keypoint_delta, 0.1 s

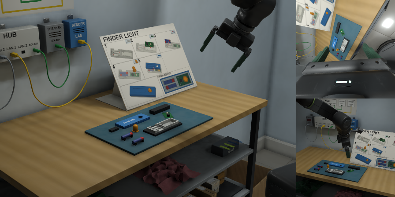R 231 353 1360, -44 84 31, 83 51 -21, 110. Camera 602, 0 34 94, 100 0 0

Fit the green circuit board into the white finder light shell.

R431504508503533444527487543
